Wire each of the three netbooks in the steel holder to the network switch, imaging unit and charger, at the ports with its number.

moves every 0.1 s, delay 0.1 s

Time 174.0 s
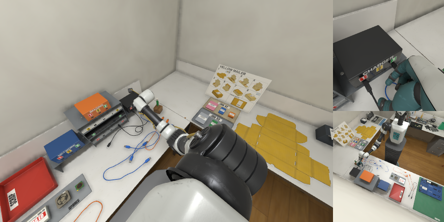C548 R446651392451586486504518598015t515526624i515568625m507543574r490540566l479539560e516622309 E450548

R497499484495481501500
R498499483495482501500
R498498483495482501500
R499496482496482500500
R500495482496482500500
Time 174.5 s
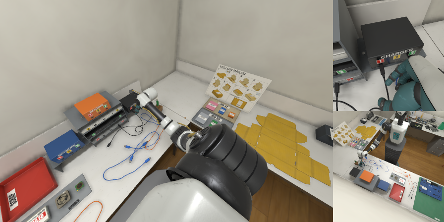C548 R445651383458583464472526592015t515526624i515568625m507543574r490540566l479539560e520620313 E450548

R500494484497484501500
R500494487498487502500
R500495492
R500497496
R500498498500500500500
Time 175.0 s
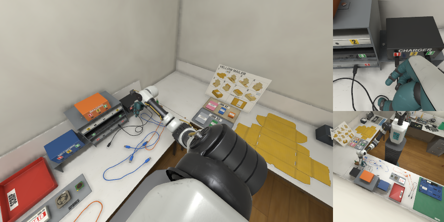C548 R446649376467581451450529582015t515526624i515568625m507543574r490540566l479539560e522618315 E450548

hold
B500501500
R500499499 B500508500
B500522501
B500537501
B500550502
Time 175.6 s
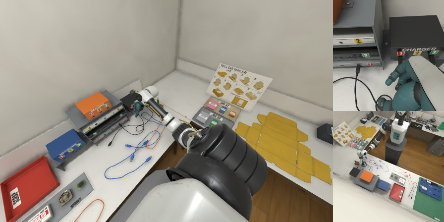C549 R444650374467581451450529582015t515526624i515568625m507543574r490540566l479539560e521618314 E450548

B500557502
B499559502
B499554502
B500544502
B500530501
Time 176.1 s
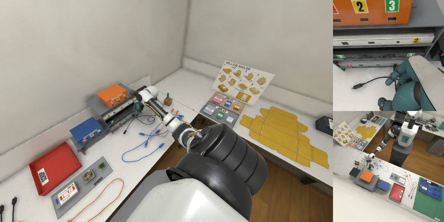C548 R446649376468581451450529582015t515526624i515568625m507543574r490540566l479539560e525619319 E450548

B500515500
hold
hold
hold
hold
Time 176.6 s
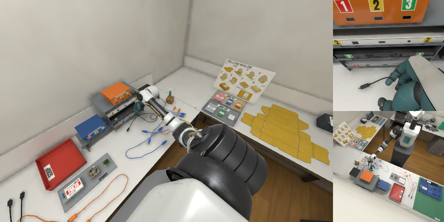C548 R446650376467581451450529582015t515526624i515568625m507543574r490540566l479539560e522618315 E450548

hold
hold
hold
hold
hold
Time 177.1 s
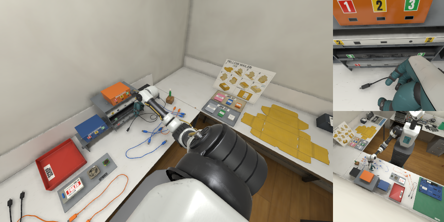C548 R446650376467581451450529582015t515526624i515568625m507543574r490540566l479539560e522619316 E450548

hold
R497504499500497501500
R494510499501494503500
R489518501502491506500
R486522503503489508500
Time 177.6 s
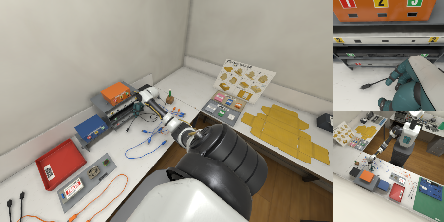C548 R444653376468580450445527579015t515526624i515568625m507543574r490540566l479539560e521618316 E450548

R485524502504487510500
R486525500504487510500
R488527496505488510500
R490526493505489510500
R492520494506492509500
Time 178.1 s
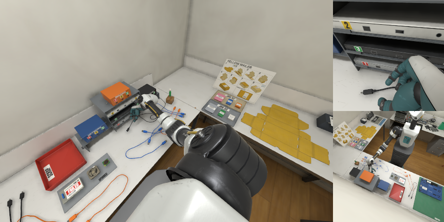C548 R437667376466578448426512566015t515526624i515568625m507543574r490540566l479539560e514616317 E450548

R493513498506495508500
R495510499504498505500
R496509498
R497504498501500501500
hold
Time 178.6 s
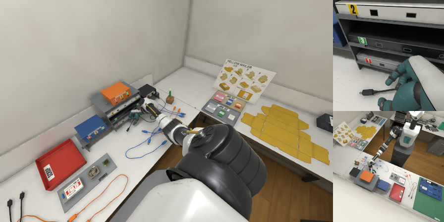C548 R434674375462578450421500561015t515526624i515568625m507543574r490540566l479539560e510614318 E450548

R501498498
hold
hold
hold
R495504493
R490509487
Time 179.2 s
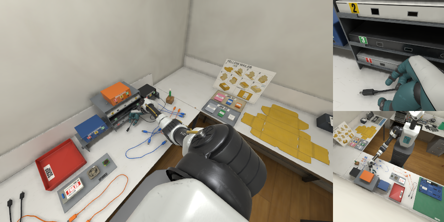C548 R434674375461578450421500561015t515526624i515568625m507543574r490540566l479539560e509615318 E450548

R486512482
R487511483
R490511486
R493510490
R496507494
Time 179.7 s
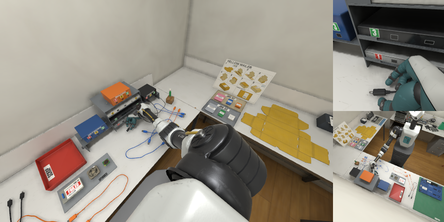C548 R428681369461578450421500561015t515526624i515568625m507543574r490540566l479539560e506616314 E450548

R498505496
hold
R500500498
Rt499501500
hold
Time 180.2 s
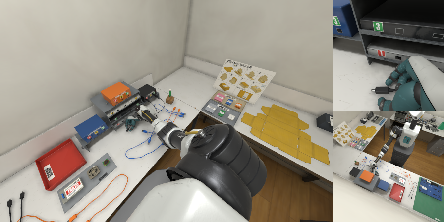C548 R427683368461578450421500561015t516526624i515568625m507543574r490540566l479539560e504616314 E450548

Rt499504500i500495500
hold
Rt499505500i500495500
Rt499504500i500494500
Rt499504500i501494500
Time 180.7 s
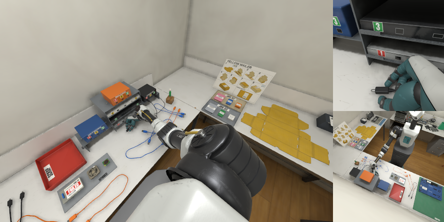C548 R427683368461578450421499561009t516529624i515563626m507543574r490540566l479539560e503616315 E450548

Rt499505500i501493500
Rt499505500i501493500
Rt499505500i500496500
Rt499507498i501492497
Rt500513496i502485495m500500497r500501498l500500498
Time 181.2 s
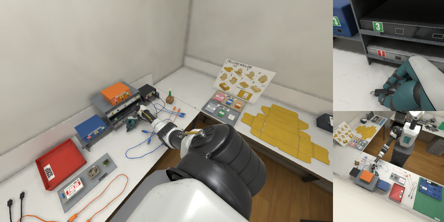C548 R427683368461578450421500561003t516533625i516557626m506543574r490540566l479539560e503616315 E450548

Rt500518494i503481493r500500497l501500497
R500497498m500500497r500500497
R500494498m500500497r500500497l501501497
R500494498t500516495i503485494m500500497r500500497
Rt500511497i502490497m500500497r500500497l500500498
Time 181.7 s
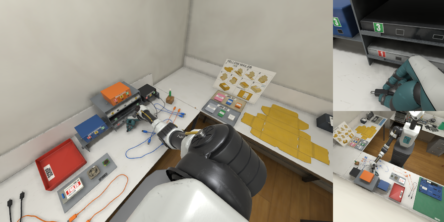C548 R427682367461578450421500561001t516533625i516555626m507544569r490540561l479540555e504617314 E450548

Rt500510497i502491497m500500497r500501497l500500498
Ri501491497m500500497
Rl500501499
Rm500501499r500501499l500501499
R501497499500502500500t500513497i502488496m500501499r500501499
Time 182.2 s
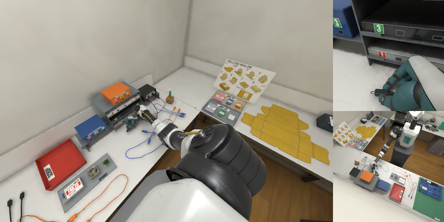C548 R427682367461578450421500561002t516533625i516555626m507544566r490541558l478540553e505617314 E450548

R503494498500504500500t500514496i502487495m500501498r500501498l500501499
R507491496499509500500l500501499
R511488494499513501500m500500498r500501498l500501499
R514486492499516502500
R514484492499517502500t501515495i503485495
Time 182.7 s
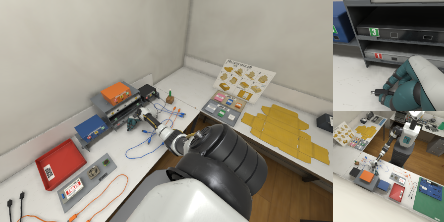C548 R430679366454577455430500572002t516533625i516555626m507545563r490543556l478542552e512622308 E450548

R514483493499518502500
R514483495499518502500t501517495i503483494
R515484496499517502500t501519494i502480492
R515484497499517502500t501521493i502478491
R516484498499517502500t502524491i502476489
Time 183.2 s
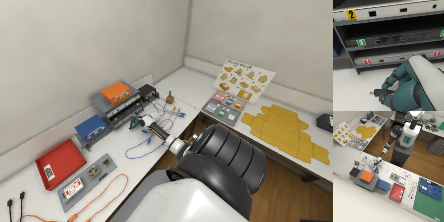C548 R437671365440575471456499590001t515534625i521555627m507545563r490543556l478542551e526630295 E450548

R516484499499517502500t504526490i499475488l500500499
R516484501499517502500t506525490
R515485502500517502500
R515485504500517502500
R514485506500518502500
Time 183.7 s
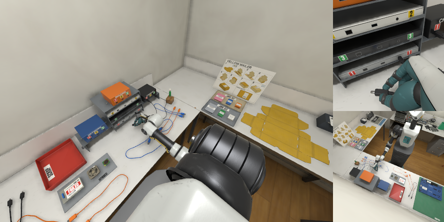C548 R445663366432572490484499599001t515534625i516555626m507545563r490543556l478542551e533632286 E450548

R512486508500517502500t503522492i504479491
R510487510500517502500t503524490i504476489
R509489512500517502500t502522492i504479491
R507491514500518502500t501516495i503485495
R504493515501518502500t500513496i502488496
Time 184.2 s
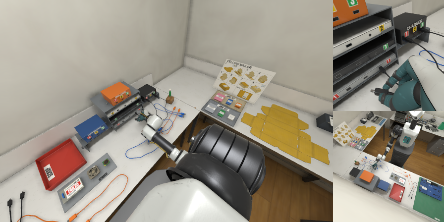C548 R451657374429570513518499598001t517534625i516555626m507545563r490543556l478542551e532633281 E450548

R502494516501517502500t500514496i502486495
R499495517500517502500t500513496
R497496518500517502500i502487495
R494498518500517502500
R492500518501518502500
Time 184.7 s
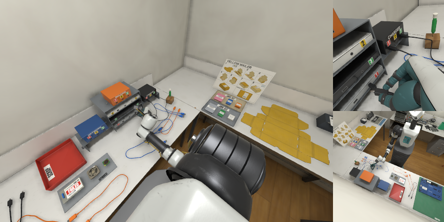C548 R452655382433567532544500590002t516533625i516555626m507545563r490543556l478542551e525633283 E450548

R490501517501518502500
R488502516500517502500
R488502515500515502500
R490502512500513502500
R492501508501510501500
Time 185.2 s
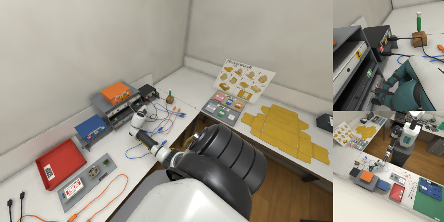C548 R447657393444564552569502572002t516533625i516555626m507545563r490543556l478542551e507630288 E450548

R495499504501506501500
R497499502500503501500
hold
R500498499500501500500
hold
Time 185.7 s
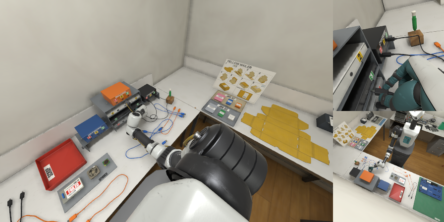C548 R445657394447564556574503568002t516533625i516555626m507545563r490543556l478542551e504628290 E450548

Rt499514496
R499498499499499499500
R497498500498499497500
R496497500497498496500
R496497500496498495500
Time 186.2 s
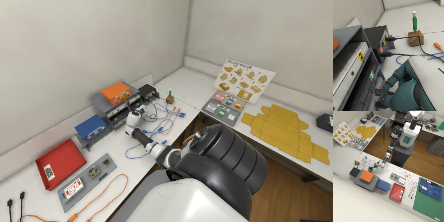C548 R444657395448566554573502568002t515534625i516555626m507545563r490543556l478542551e503628290 E450548

R496497501497499496500
R496498502
R496498502
R497498502
R497497501
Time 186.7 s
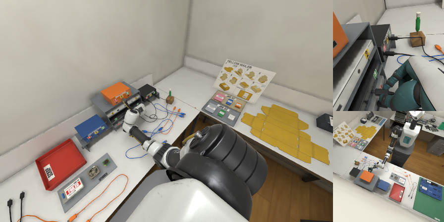C548 R443657396450570551573501569002t515534625i516555626m507545563r490543556l478542551e500626292 E450548

R497498501500501500500
hold
R498498500t502515495i503485495
Rt503517495i503483494
Rt503519493i503480492
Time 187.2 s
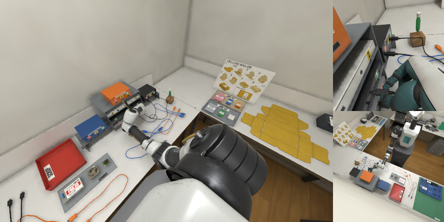C548 R442657397451570552573501568001t513534625i517556627m507545563r490543556l478542551e498626294 E450548

Rt503512496i501486495
Rt504514495i502485494
R501498498t505517494i503482493
R503498496500499500500t506520493i504480492
R505499495t505518494i503483493
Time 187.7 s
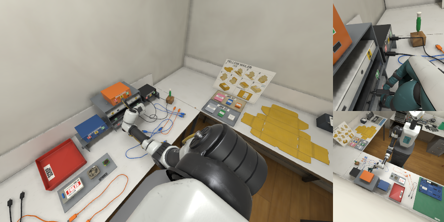C548 R442657396451570551573501568001t513534624i516555626m507545563r490543556l478542551e499626293 E450548

R506499495t503513496i502487495
R504498496
R502498497i502487496
hold
hold
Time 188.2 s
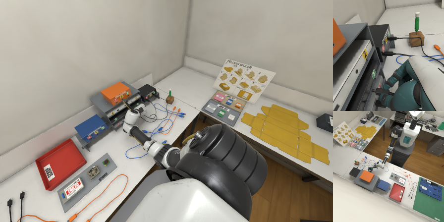C548 R444657395450570551573501569001t515534625i516556626m507545563r490543556l478542551e501627292 E450548

R500498499500499499500
R499497500498498497500
R498497502496497494500
R497497503496497495500
R497497503
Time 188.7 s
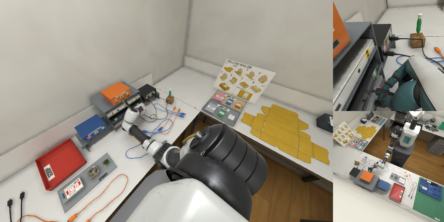C548 R443657396453575547570500571001t515534625i516556627m507545563r490543556l478542551e500626293 E450548

R497498502
R497498501
R497498500500501500500
R497497500500502500500
hold
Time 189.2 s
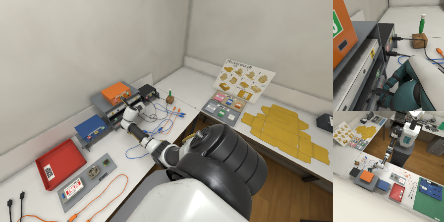C548 R442657397453576546570500571001t515534625i516556627m507545563r490543556l478542551e498625295 E450548

R498498499t502514496i502485495
Rt502517495i503483493
Rt503519494i504480492
R499498499501501501500t504524491i505475489l501500501
R496499498502505502500t505537482i508463479m500500501r500500501
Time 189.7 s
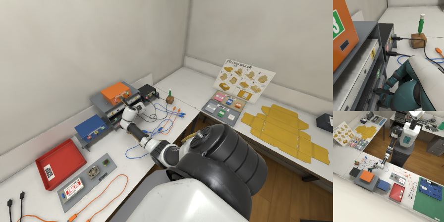C548 R441657397454575547571500570001t515534625i516555626m507545563r490543556l478542551e497624295 E450548

R493499498503510502500t507545473i510455469
R491498498504513503500i511455468
R490498499504512503500i511454468m500500499r499500499
R491499500504510503500t509540476i512451466
R491498501504508503500t509537479i512448464
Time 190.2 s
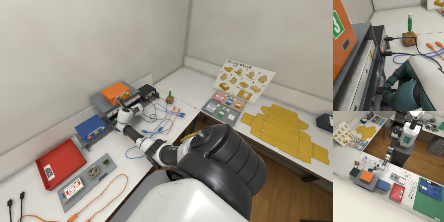C548 R439657397461571559583500555000t512543622i515561627m507545563r490543556l478542551e490621296 E450548

R491498502504506503500t510534480i513446462
R491498503503504502500
R492498503
R493498502501500501500
hold
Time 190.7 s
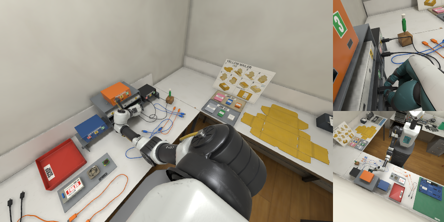C548 R437657398464568564587500549000t511544621i515563627m507545563r489543556l478542551e486619297 E450548

Rt511531482l500500499
R497498501t511528484i511448469
R500498502498494499500t511524487i510452473
R502498503496487497500t510521490i509454477
R504498504495484497500t510520491i508456478
